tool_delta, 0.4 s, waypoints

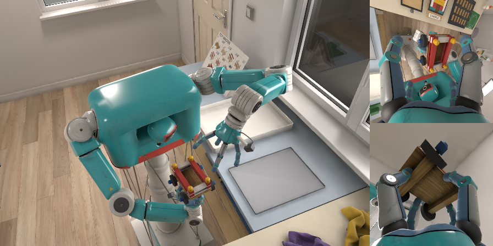R -32 840 591, 0 -100 1, 48 -1 -88, 93, tips 0 -53 123, 39 0 123, 0 53 123, -42 0 124. L 55 710 605, -42 89 -18, -14 -26 -96, 126, tips 0 73 123, 72 0 123, 0 -73 123, -72 0 123. Base. Camera 1203, -4 68 73, 100 6 0

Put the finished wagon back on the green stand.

R500500501500500500485t500541489i449500467m511444479r542500482 L436519556528542510500t500500500i500500500m500500500r500500500 B500500500
